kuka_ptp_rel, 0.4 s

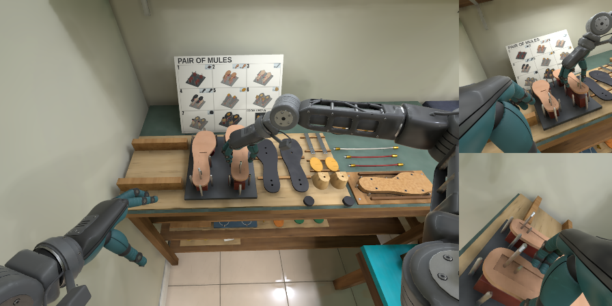R joints 61 90 -70 114 97 -45 -22, 476 -384 988, 4 -3 -100, 76 65 1, 48, tips 15 16 124, 24 80 125, 6 78 125, -11 43 56. L joints 36 7 -28 120 50 -93 19, 437 -51 1107, -14 -39 -91, -70 69 -18, 96, tips 15 12 123, 21 -106 124, 4 -106 125, -13 -107 122. Torso joints 362. Head -46 50. Camera 213 -56 1522, 44 -46 -77, -72 -69 0

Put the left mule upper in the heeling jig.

R: PTP_REL {A1 -1.26, A2 -0.43, A3 -0.86, A4 -0.51, A5 -0.67, A6 1.85, A7 -0.46}
R: GRIP(34.0)
